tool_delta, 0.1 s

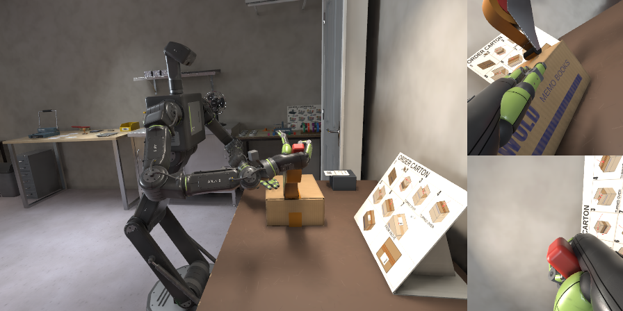R 216 158 863, 51 -64 58, 84 22 -50, 62, tips 15 -36 106, 19 42 65, 4 40 66, -10 32 62, -20 27 62. L 88 471 1153, 27 90 -35, -53 44 72, 29, tips 56 -104 74, 26 -143 97, 4 -153 102, -18 -145 98, -40 -121 86. Base. Camera 528, -2 23 97, 100 7 0

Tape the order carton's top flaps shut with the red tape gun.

R508513476499502500503t500500500i500503496m499503496r498503493l501500499 L500509511493500500485t500501500i502507508m501509509r501505505l501502502 B500500500
